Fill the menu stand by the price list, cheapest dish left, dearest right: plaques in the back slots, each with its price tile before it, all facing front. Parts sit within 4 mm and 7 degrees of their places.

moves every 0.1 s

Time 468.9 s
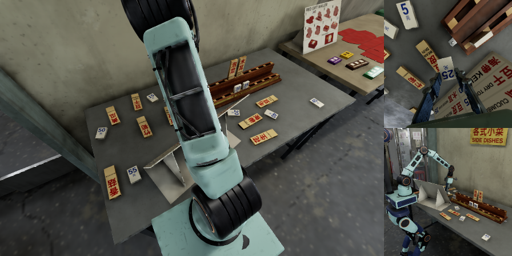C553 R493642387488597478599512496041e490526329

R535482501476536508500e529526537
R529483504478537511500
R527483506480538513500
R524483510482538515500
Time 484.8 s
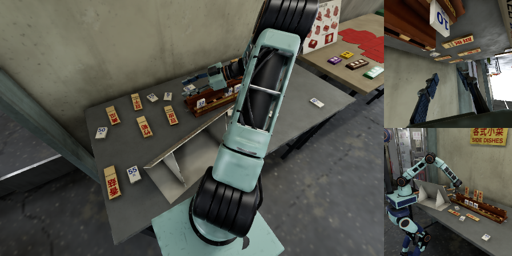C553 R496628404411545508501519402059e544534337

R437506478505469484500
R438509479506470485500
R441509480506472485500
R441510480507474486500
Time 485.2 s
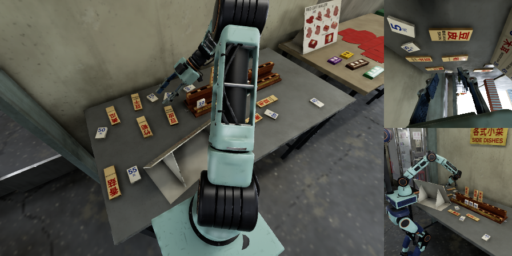C553 R467632394432568472553520418059e524534341

R443511481508476487500
R444512482509476488500
R446512483509477489500
R445512483510478489500
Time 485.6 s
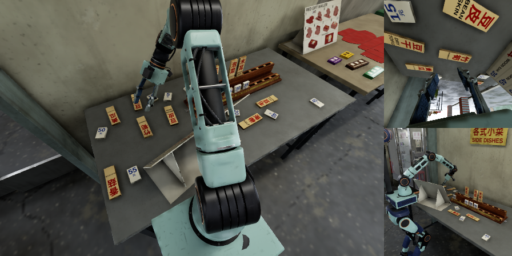C553 R445636387455581462579517441059e503536342

R445513484511478490500
R444514484512478491500
R445515484512479491500
R444515483513479492500
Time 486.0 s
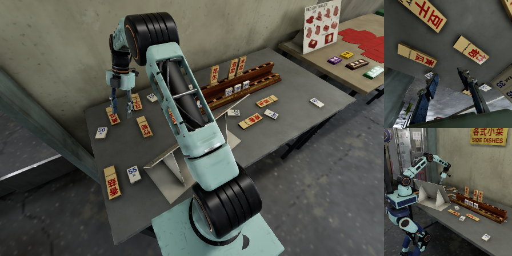C553 R418643380483593467597510477059e481542339

R443517483513479493500
R444520484513480493500
R448523484511483494500
R460521487508488496500
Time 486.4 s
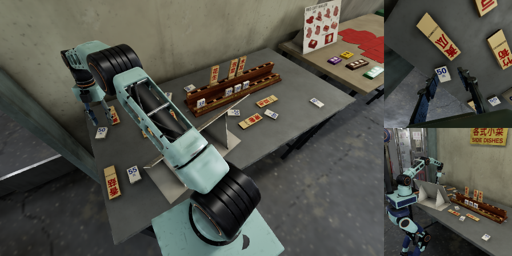C553 R398651374499598479600502504059e459555331

R478516493
R491510498
R497505500500500501500
R499503500
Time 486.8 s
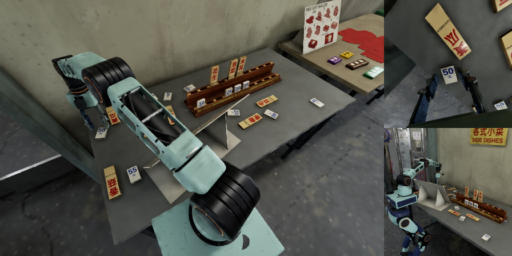C553 R391656372502598482600500509059e454562329

R500501500
hold
hold
hold
hold
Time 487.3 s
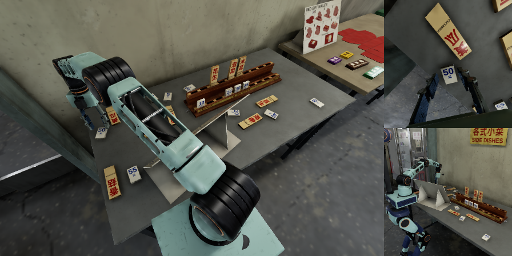C553 R391656372501598482600500509059e454562329

R501507499500501500500
R502513498501501500500
R502513499501501500500
R500508500
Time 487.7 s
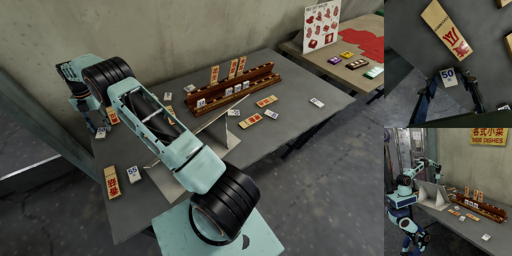C553 R392660371501599483600500507059e454562329

R500504500
hold
hold
R500500500500500500471
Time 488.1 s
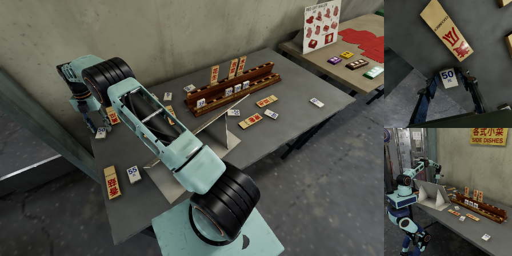C553 R392661371501599483600500507059e454562329

hold
hold
hold
hold
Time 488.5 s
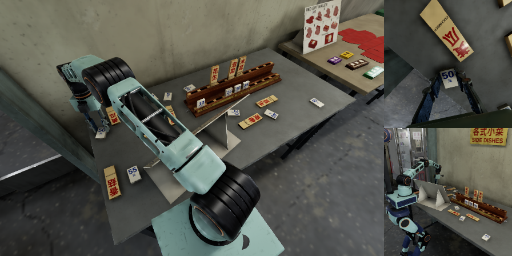C553 R392661371501599483600500507041e454562329

hold
hold
hold
R500496500
R500491500
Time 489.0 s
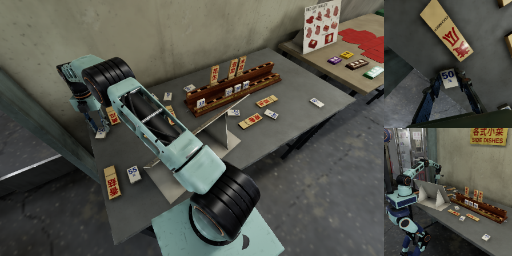C553 R392661371501599483600500507041e454562329

R500481500
R500474500
R500476500
R500485500
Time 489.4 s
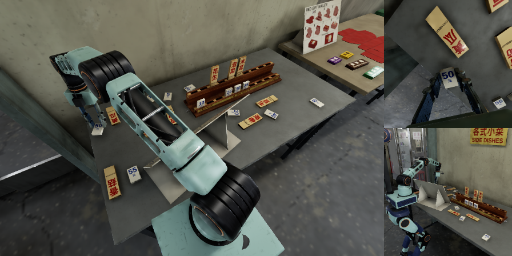C553 R392652372501599483600500507041e455557328

R500494500
hold
hold
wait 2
B500497500
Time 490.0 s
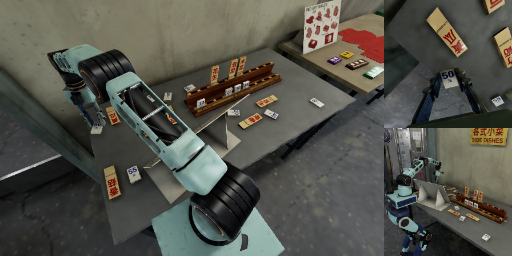C553 R392650371501599483600500507041e455557328

B500493500
B500488500
B500483500
B500478500
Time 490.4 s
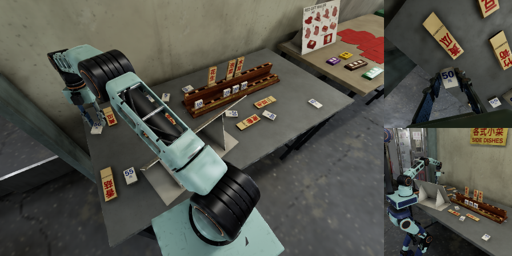C553 R392650372501599483600500507041e456557328

B500474500
B500471500
B500468500
B500466500
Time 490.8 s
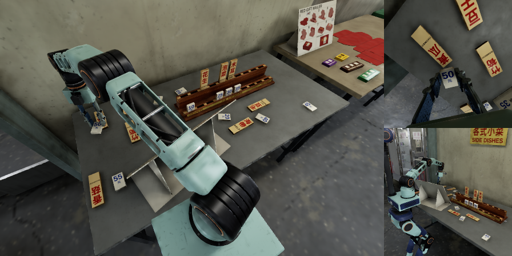C553 R392650372501599483600500507041e456557328

B500464500
B499463500
B499463500
B500463500
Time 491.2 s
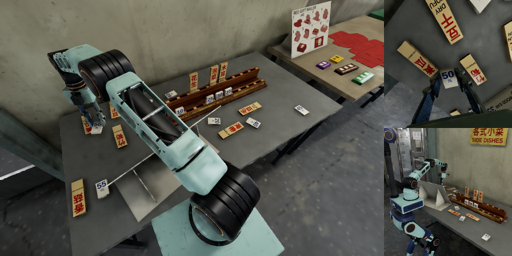C553 R392650372501599483600500507041e455557328

B500465500
B500466500
B500468500
B500472500
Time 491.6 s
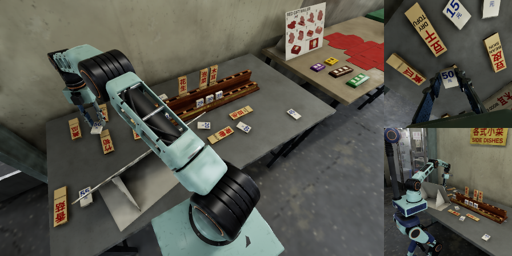C553 R392650371501599483600500507041e457557329

B500476500
B500480500
B500484500
B500488500
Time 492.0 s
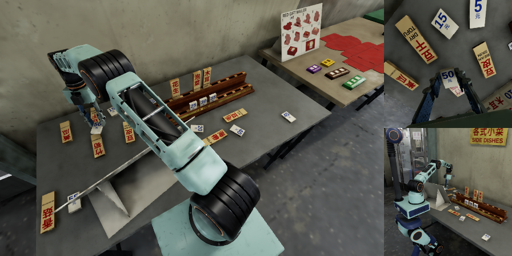C553 R392650371501599483600500507041e455557328

B500494500
hold
hold
hold
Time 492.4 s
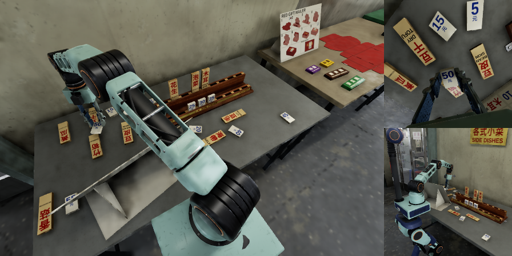C553 R392650371501599483600500507041e456557328

hold
R501497500
R505492500501500501500
R517479501502499503500
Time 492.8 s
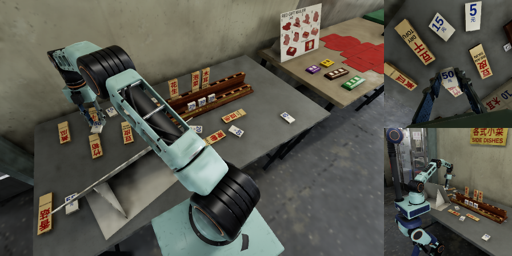C553 R393648371501599484600501507041e457555328

R531468503504498505500
R543461505506498507500
R551461505507498508500
R555463507508498508500
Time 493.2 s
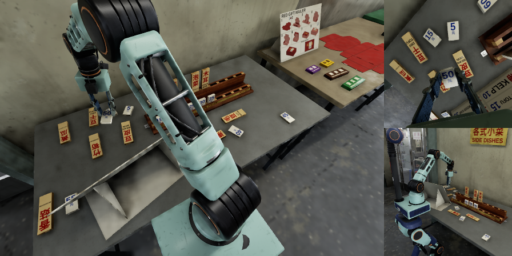C553 R412631374489599494599512511041e474529321

R558466509508498508500
R558470511508498508500
R559472513509498508500
R560475514509498508500
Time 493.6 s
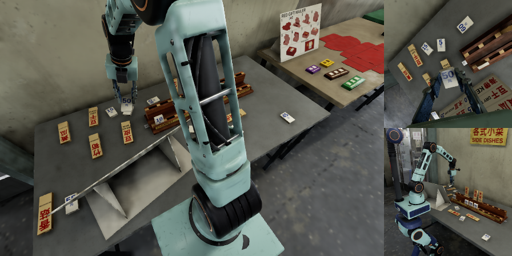C553 R438618379475597508596523517041e496511309

R561478516510499507500
R561481519511499506500
R560484520511499506500
R561487523511499506500
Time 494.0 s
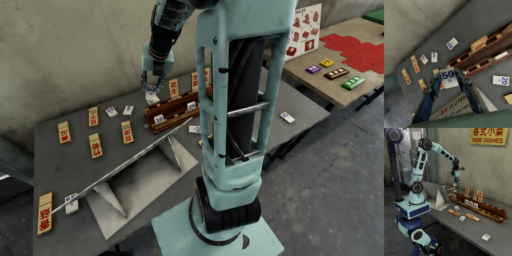C553 R464610386465591523593530522041e511504298

R562489525512499505500
R561492527513499504500
R561495528514499503500
R561499530514500503500
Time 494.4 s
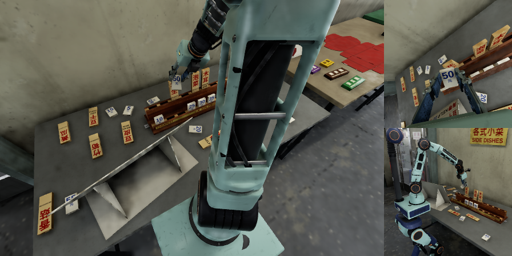C553 R491607398459582539590531530041e518503295

R560501531514500503500
R559504533515499502500
R559506535516499501500
R557508536516500501500
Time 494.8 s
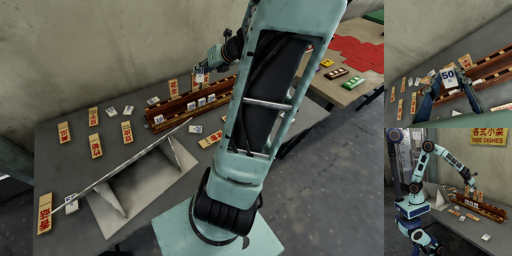C553 R517609412456570556589527537041e528506303

R555511537516500501500
R553513538517500501500
R552516539517500500500
R551519540517500500500
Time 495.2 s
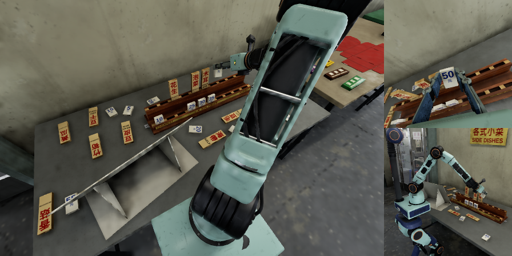C553 R540615428455555570588518543041e544517317

R548521541516500500500
R543525540514500499500e541546528
R538527537513500499500e536548526
R526522527509500499500e523538519
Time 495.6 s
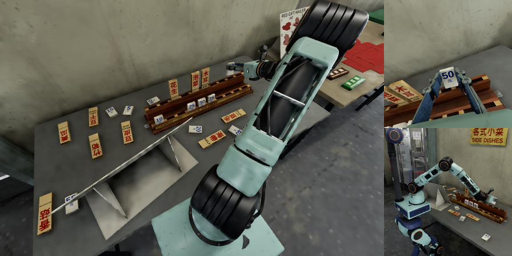C553 R558626444454540579588509546041e561536329

R513516517
R503508508502500499500
R498504503
R498501501
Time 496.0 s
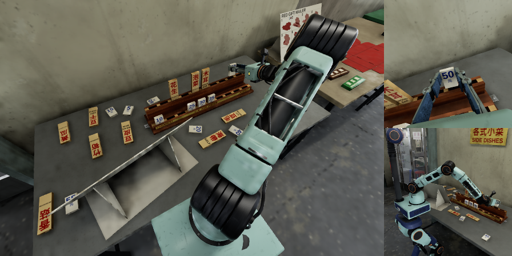C553 R561629447454538580588507547041e564543332

hold
hold
hold
hold
R499506502499500501500
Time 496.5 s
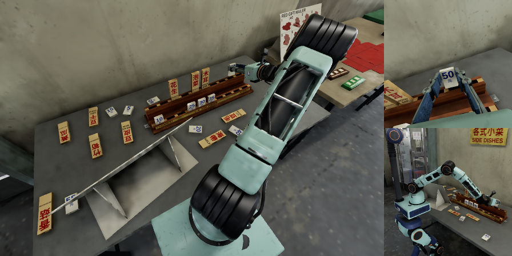C553 R560630448454539580588507547041e564543333

R499512504
R499514503499500500500
R500510501
R501506503
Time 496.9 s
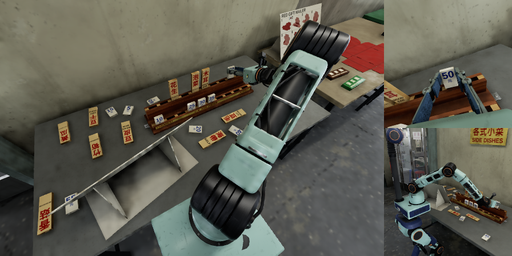C553 R560635449454539580588508547041e565546335

R501504506501500500500
R501505502506499500500
R500506497512499501500
R500508495514500502500
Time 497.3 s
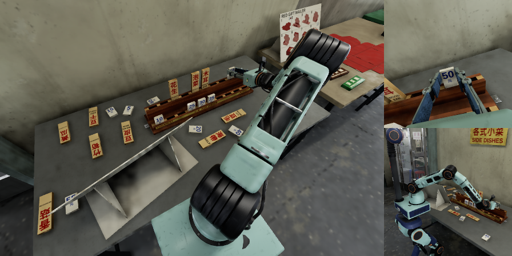C553 R561637448453531583588504548041e568551335

R500509495513500503500
R500507496510500503500
R500507497506500503500
R500505499503500501500
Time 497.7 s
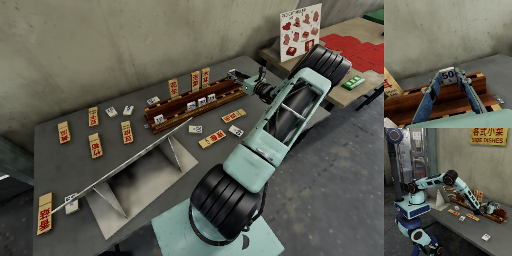C553 R561640447452519586588501548041e574558334

R500504500
hold
hold
R500501500500500501513
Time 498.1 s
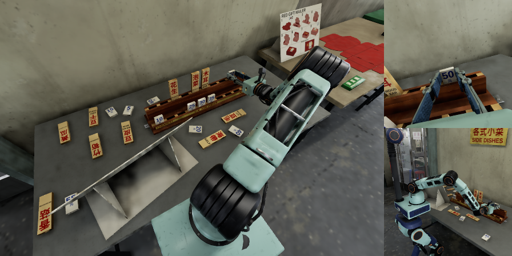C553 R561641447452518586587501548041e575560334

hold
R500500500500500500500
hold
hold
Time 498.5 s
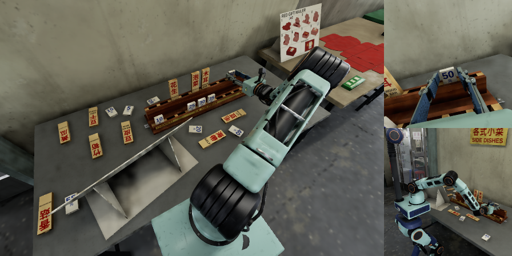C553 R561641446452518586587501549054e575560334

R500500500497500498500
R500499500493500497500
R500498499491499495500
R501499499490500495500
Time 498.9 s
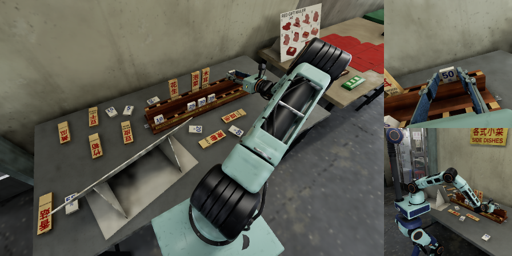C553 R561640446453529583587501549054e572555334

R501499500493500496500
R500499500496500498500
hold
hold
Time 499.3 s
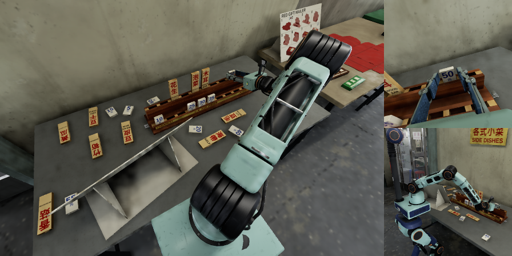C553 R561640446454534582587502549054e569551334

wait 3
R499501502500500499500
R498502504499500498476
R498501503
R499500501
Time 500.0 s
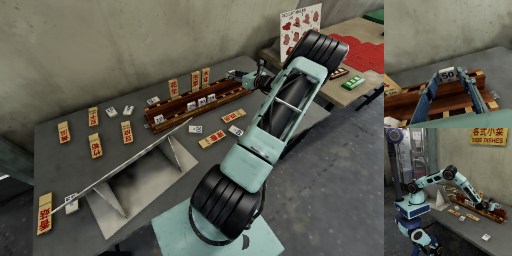C553 R561641447454536581587501549054e568551335

hold
R500500500
hold
hold
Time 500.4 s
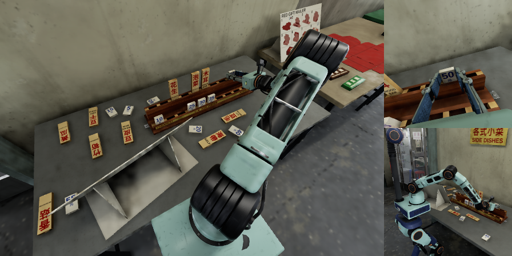C553 R561641447454536581587501549041e568551335

hold
hold
hold
hold
hold
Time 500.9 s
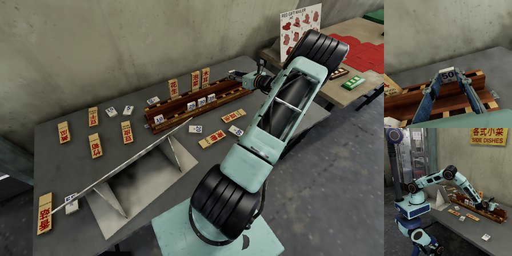C553 R561641447454536581587501549041e568551335

R500498500
R500495500
R500490500
R500486500
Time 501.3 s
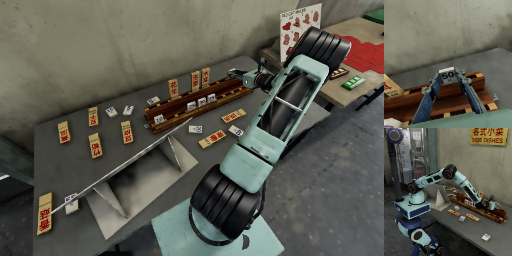C553 R561638447455536581587501549041e568549335

R500483499
R501483498
R506487492498501500500
R512494485494502499500
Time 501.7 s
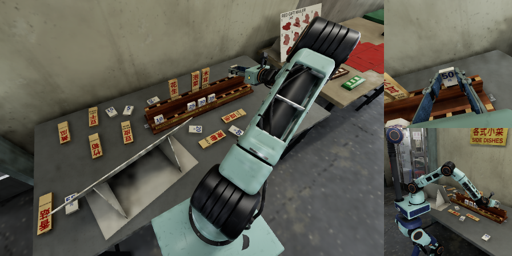C553 R562632445456538581588502547041e566544332

R515508477488501498500
R515521473484499497500
R511523478487499498500
R507517485492499499500
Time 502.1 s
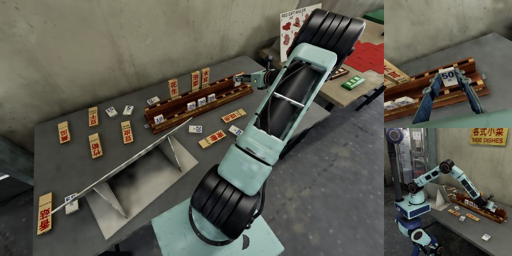C553 R568639435457554573588508547041e564540330

R502509493
R500504498
R500501500500500499500
hold
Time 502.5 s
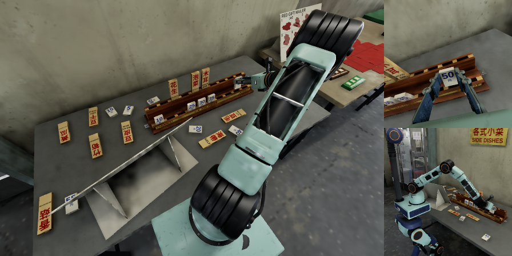C553 R568641434457555571588508547041e564540331

hold
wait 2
R500506500499500500500
R500512500498501500500
R500514500
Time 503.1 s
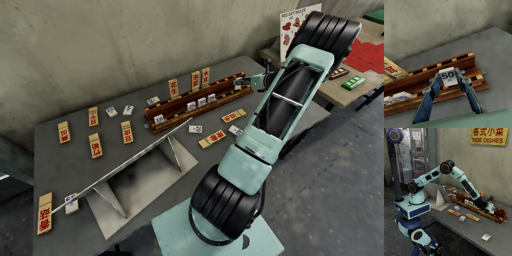C553 R568643434457556571588508547041e564541332

R500511501
R501507504
R502504506501500500500
R501505501506499500500
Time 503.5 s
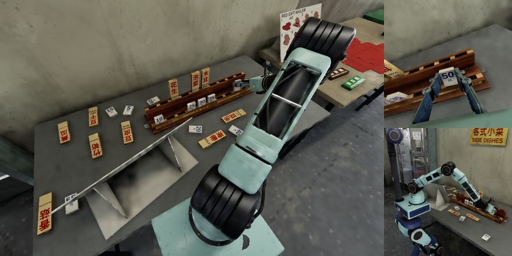C553 R569647435457556571588508546041e565544333

R501505496512499501500
R501507494514500502500
R501508495513500503500
R501507496509500502500
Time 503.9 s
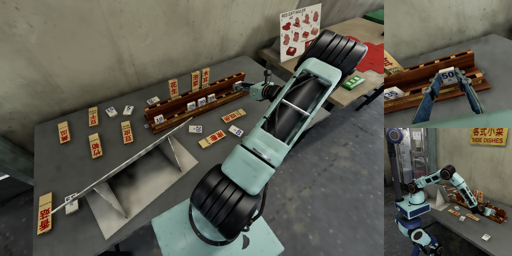C553 R569649433456542579588502548041e573550330

R501507497506500502500
R500505498
R500504499
hold
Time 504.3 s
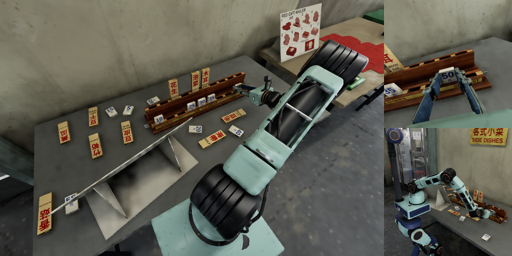C553 R569651432455537581588501548041e576554330

hold
R500501500500500500510
R500501500500500500506
hold
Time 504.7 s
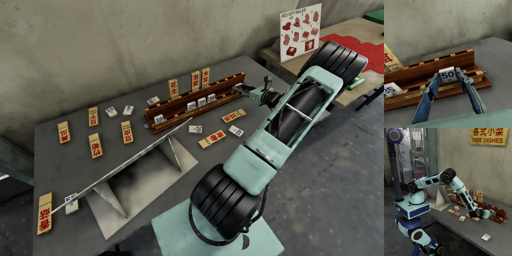C553 R569652432455537581588501548051e576554330

hold
R500499499
R502499497
R504498493
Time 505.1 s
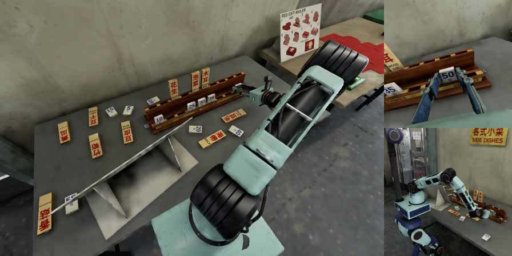C553 R569651431455537581588501548047e577554329

R507496487
R510493482
R509490479
R504487477499498499500
